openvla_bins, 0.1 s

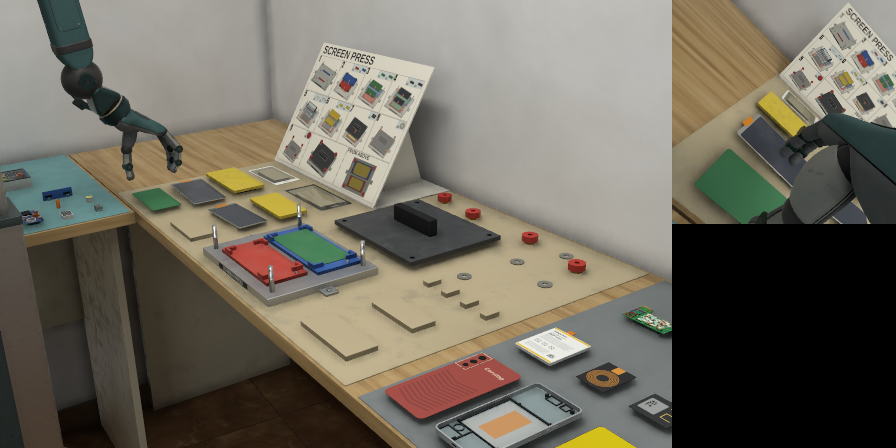R -380 -112 1689, 5 93 37, 85 -23 47, 72, tips 15 3 124, 21 91 125, 4 90 125. Base. Camera 568, -3 -93 -36

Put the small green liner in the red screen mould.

130 138 131 128 130 129 192 128 128 128 128 128 128 128 128 128 128 128 128
